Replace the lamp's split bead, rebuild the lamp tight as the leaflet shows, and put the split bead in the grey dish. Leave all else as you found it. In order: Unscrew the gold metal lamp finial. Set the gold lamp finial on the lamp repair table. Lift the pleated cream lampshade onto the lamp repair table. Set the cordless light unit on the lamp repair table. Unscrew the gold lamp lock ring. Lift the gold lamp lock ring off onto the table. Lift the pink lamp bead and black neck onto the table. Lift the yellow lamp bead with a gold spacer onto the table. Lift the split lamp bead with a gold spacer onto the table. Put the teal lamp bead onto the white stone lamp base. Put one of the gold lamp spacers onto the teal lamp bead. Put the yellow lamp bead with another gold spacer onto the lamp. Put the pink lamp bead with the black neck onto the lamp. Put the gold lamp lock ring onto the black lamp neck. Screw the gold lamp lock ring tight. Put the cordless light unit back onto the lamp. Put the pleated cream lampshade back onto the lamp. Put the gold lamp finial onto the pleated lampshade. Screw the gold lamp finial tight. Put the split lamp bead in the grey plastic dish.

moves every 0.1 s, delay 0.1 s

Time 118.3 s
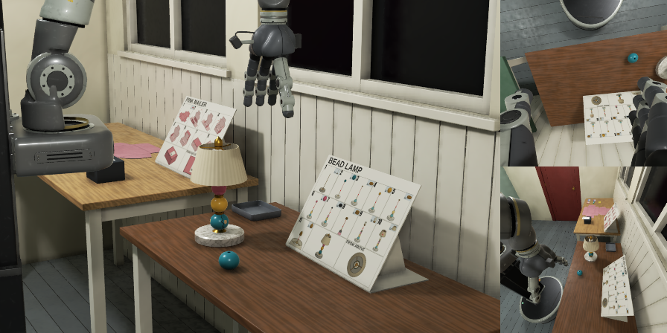C513 R513563673500600500469500595152t500408676i530590678m500590678r470590678e425453654

hold
B501500503
B503500511
B505500522
B508500533
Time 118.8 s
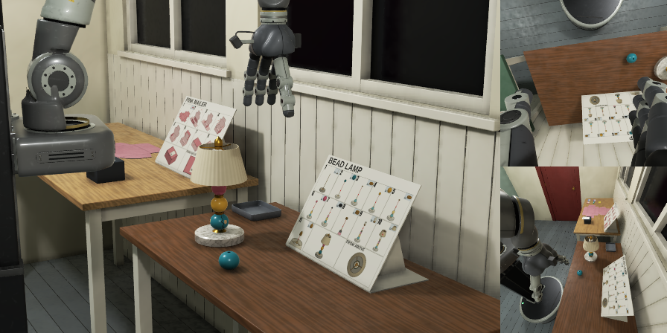C513 R513563676500600500467500594152t500408676i530590678m500590678r470590678e426453655

B511500542
R500500502 B513501551
B514501560
B516501565
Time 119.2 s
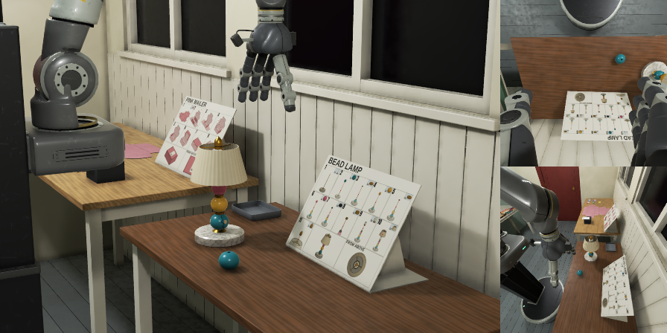C513 R511563700500600500451500587152t500408676i530590678m500590678r470590678e428453664

B517501570
B518501574
B519501576
B520501577
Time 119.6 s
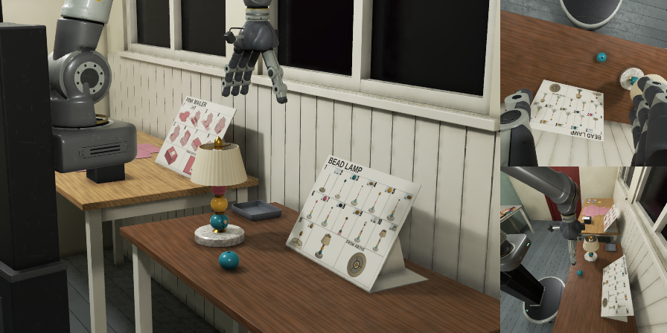C513 R503563727500600500435500576152t500408676i530590678m500590678r470590678e430453674

B519501577
B518501574
B517501569
B516501564
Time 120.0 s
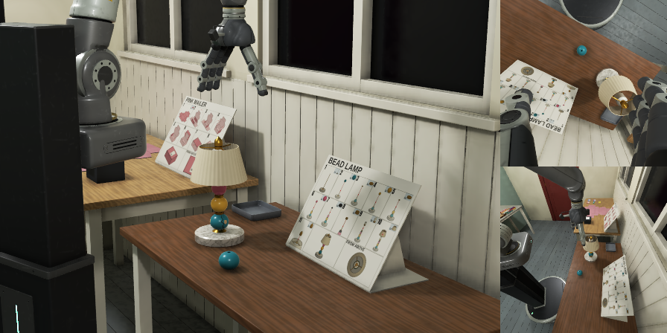C513 R486563759500600500418500557152t500408676i530590678m500590678r470590678e428453690

B514501557
B512501548
B510501539
B508501530
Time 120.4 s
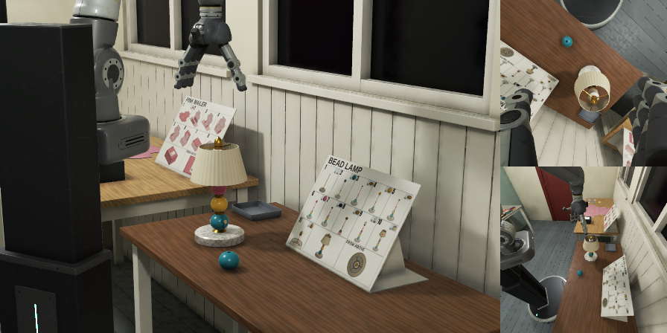C513 R471563776500600500410500543152t500408676i530590678m500590678r470590678e425453699

R501500499 B505500519
B502500508
hold
hold
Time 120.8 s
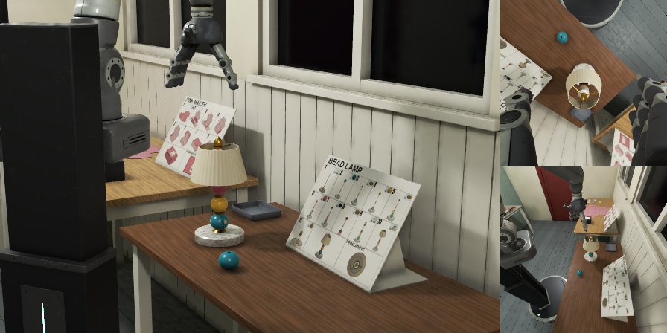C513 R468563779500600500408500540152t500408676i530590678m500590678r470590678e424453701

R501500500
hold
hold
hold
Ri500504498r500504498
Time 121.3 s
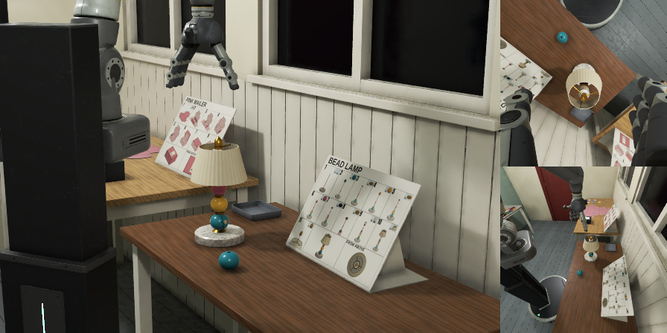C513 R468563779500600500408500540152t500408676i530590678m500590678r470590678e424453700

Ri500515493r500515493
Ri500524487r500524487
Ri500528483r500528483
Ri500522484r500522484
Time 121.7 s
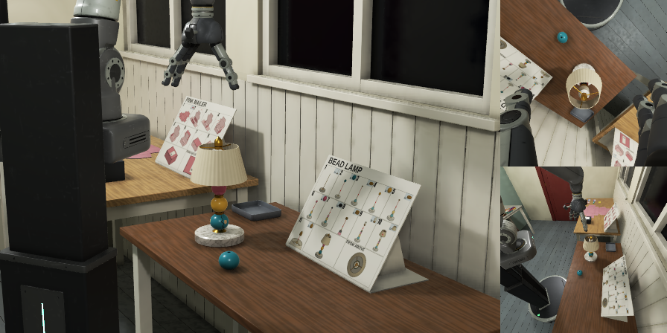C513 R468563779500600500408500540152t500408676i530608670m500590678r470608670e424453700

hold
hold
Ri500505496r500505496
Rt500503500i500504497m500498500r500504497
R501503503500505500500t500511500m500489500
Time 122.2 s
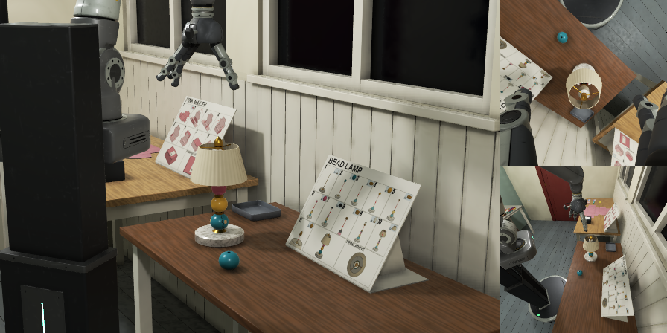C513 R468563779500600500408500540152t500407676i530623659m500590678r470623659e424453700

R503507507500511500500t500512500m500488500
R504512512500523500500t500511499m500489499
R505516515500535500500t500509499m500490499
R506517516500541500500t500507500m500489500
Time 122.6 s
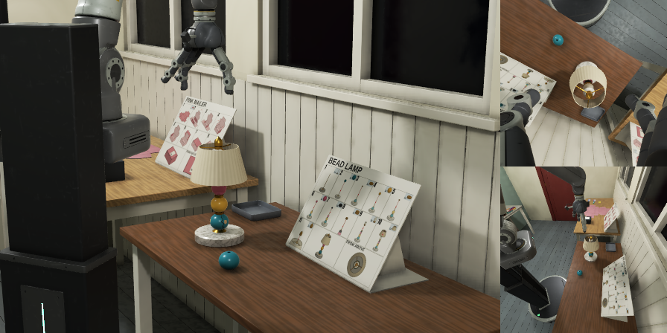C513 R470567783500600500423500563133t500420676i530623658m500576678r470623658e426454704

R506516516500544500500t500506500m500488500
R506515515501545500500t500506500m500488500
R505514514501545499500t500507500m500488500
R505514513500545499500t500508500m500488500
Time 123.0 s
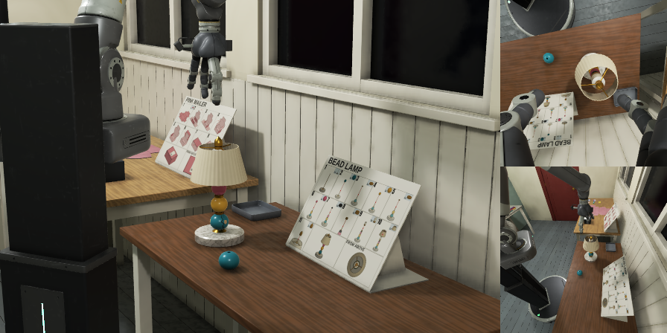C513 R473574790500600500481500598111t500428676i530623659m500562678r470623658e428458714

R504514513500544500500t500508499m500488500
R505514514501544500500t500509500m500488500
R506515514501545499500t500509500m500488500
R506516515501544499500t500509500m500488500
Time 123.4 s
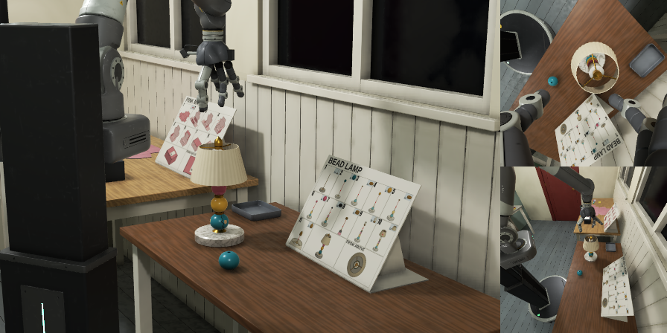C513 R475582797500600499557501582086t500438676i530623659m500547678r470623658e427464726

R505517517501541500500t500510500m500488500
R505515514501532500500t500510500m500488500e495514521
R504512510500520500500t500510500m500490500
R502506505500510500500t500511500m500495500
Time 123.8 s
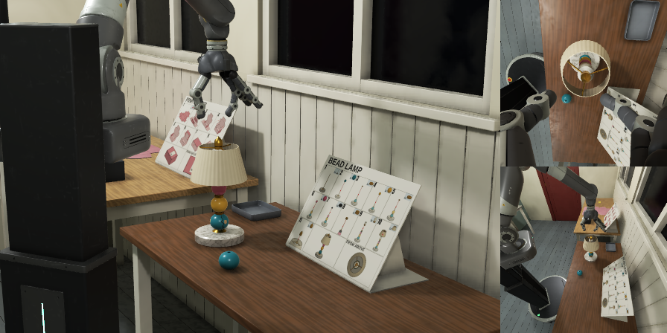C513 R477588802500600499588501547064t500447676i530623659m500535678r470623658e426469733

Rt500512500m500496500
R500499500t500512500m500498500
Rt500512500
Rt500502499m500497499
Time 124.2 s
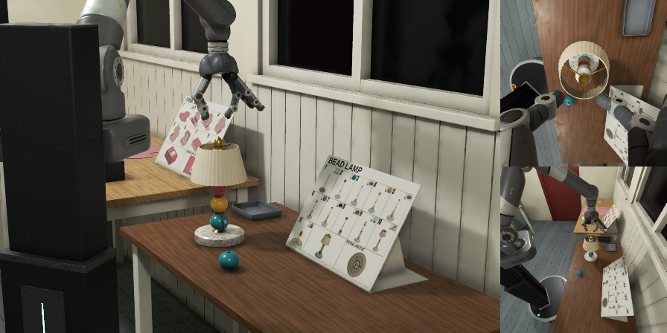C513 R478589803500600499591501542047t500459676i530623659m500530678r470623658e425471736

Rt500510497i500499500m500484495r500499501
Rt500506500i500502498m500501500r500502498
R500501500500507500500t500511498i500500499m500488497r500499500
R500503500500526500500t500502501i500504496m500509503r500502498
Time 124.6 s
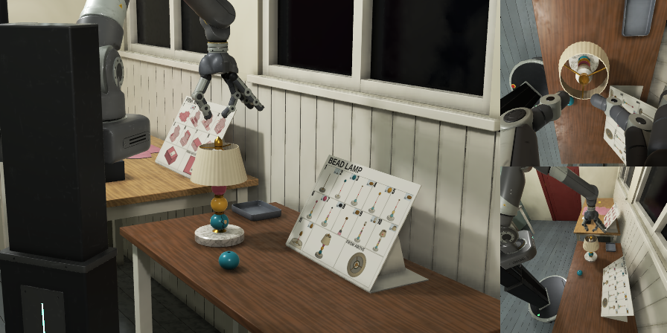C513 R477589803500600500591501541032t500467675i530620661m500523676r470623659e425471735

R500505500500541500500i500505496r500504497
R500505500500546499500i500503497m500509502r500503497
R500505500500546499500i500503497r500503497
R500504500500546500500i500505496
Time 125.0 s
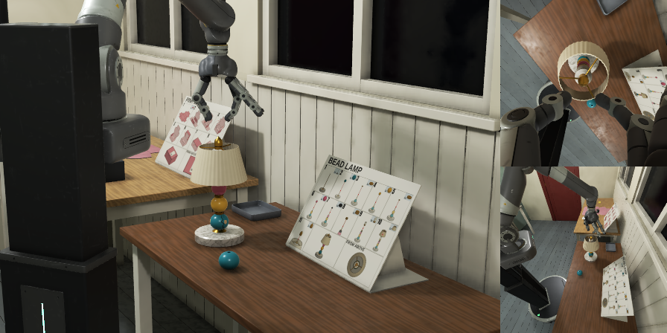C513 R477591803500600500596500472037t500469676i530619662m500529678r470623658e420474740

R500504500500547500500i500505496
R500503500500547500500r500501499
R500503499500546500500i500504497
R500504500500546499500
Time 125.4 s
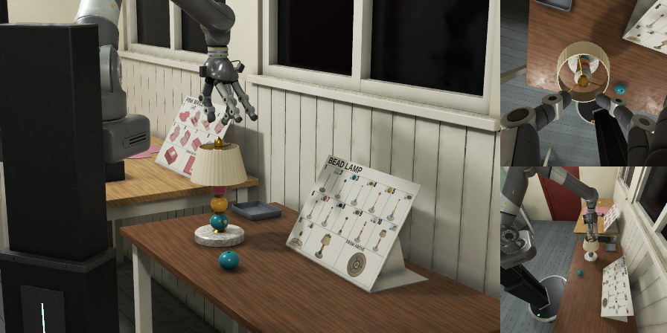C513 R477593803499600500552500415037t500469676i530624658m500529678r470624657e413478744

R500504500500547499500
R500503500500547500500
R500503500500546500500
R500504500500546500500
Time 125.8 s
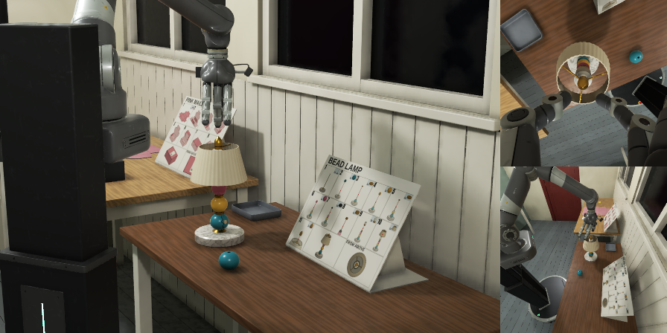C513 R477594803500600500490500401037t500469676i530624658m500529678r470625657e408482748

R500504500500546500500e481520514
R501504500500546500500
R500504500500546500500
R500504499500547500500
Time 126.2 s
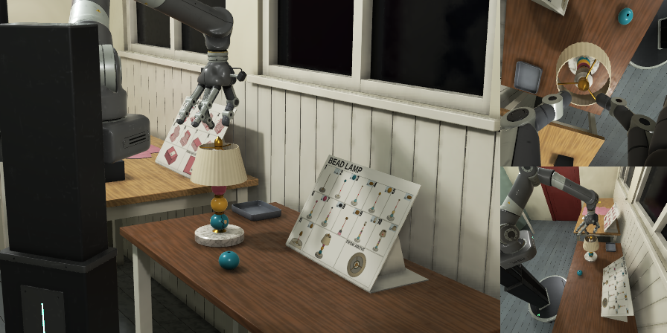C513 R477596803500600500420500440037t500469676i530624658m500529678r470625657e398493756

R500504499500542500500
R500504500499530500500
R501503501499521500500
R501503499500518500500e489524510
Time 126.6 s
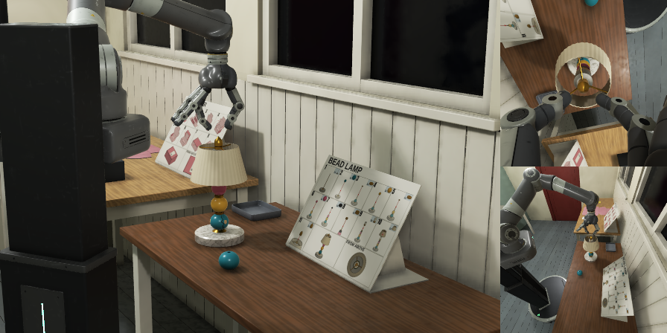C513 R478597804500600500401500487037t500469676i530624658m500529678r470625657e394501760

R500503499500518500500e481542515
R499502500500512500500e485537512
R500501501500504500500
hold
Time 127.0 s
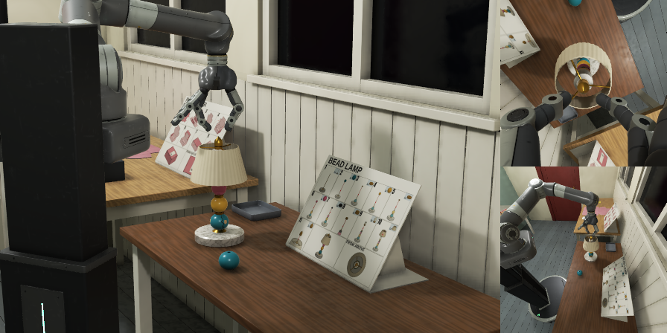C513 R477598804500600500400500505037t500469676i530624658m500530678r470625657e388513764

hold
R499507501e497513504
R498515502e494526507
R499520502e494531507
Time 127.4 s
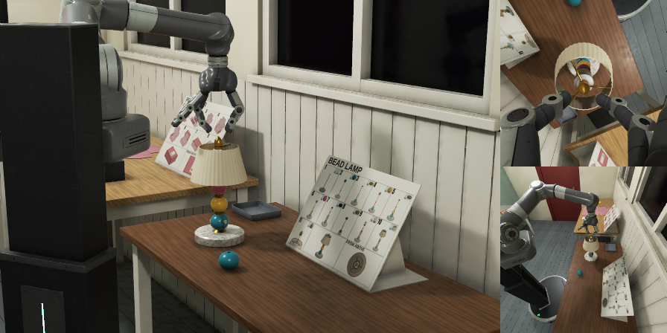C513 R477601804500600500400500505037t500469676i530624658m500530678r470625657e387519766

R500521501e496529506
R500517500e497521504
R500512499t500504500m500496500
R500506499t500511500m500488500
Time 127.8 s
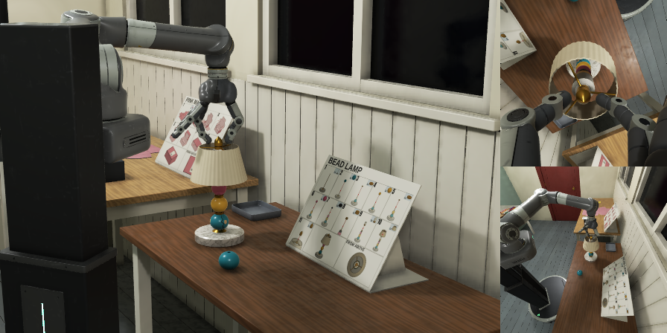C513 R477609804500600499400500505036t500469676i530624658m500529678r470625657e386529768

Rt500511500
R500500500t500501500m500498500
R500500500500499500500t500505498i500499501m500493497r500497503
Rt500509496i500495504m500485494r500493506
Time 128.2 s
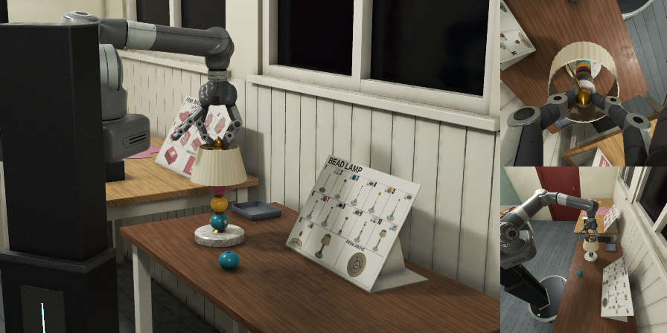C513 R477609804500600500400500505023t500475676i530624658m500522678r470625657e386529768

Rt500513495i500491507m500481492r500493506
Ri500491507r500492506
Rt500513496i500492506m500482493r500492506
Ri500492505r500492506
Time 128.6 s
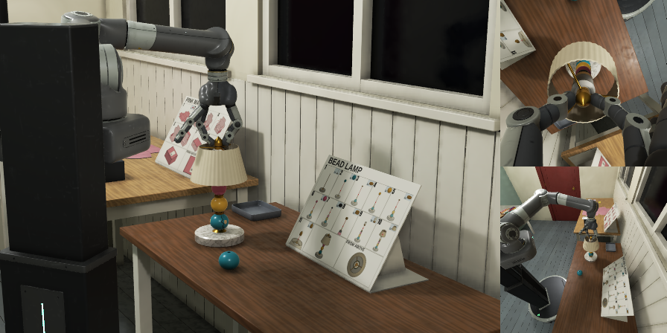C513 R477610804500600500400500504019t500477675i530614666m500519677r470615664e386529768

Ri500492505r500492505
R500499500t500512496i500492505r500492505
Ri500492505r500492505
Ri500492505r500492505
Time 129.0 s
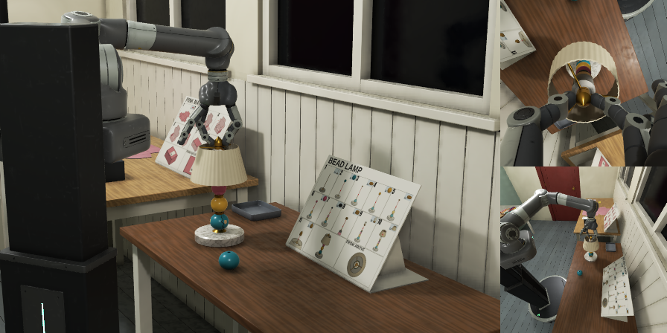C513 R477610804500600500400500504019t500477675i530606671m500520677r470607670e386529768

Ri500493503r500492505
hold
hold
R500499500500480500500i500497501r500499500
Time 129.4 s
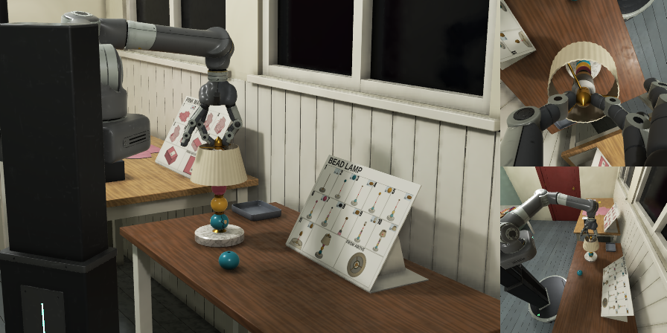C513 R477610804500600500400500504019t500477675i530597675m500520677r470599675e386529768

R500499500500459500500
R500499500501451500500
R500499500500448500500r500498500
R500499500500447500500
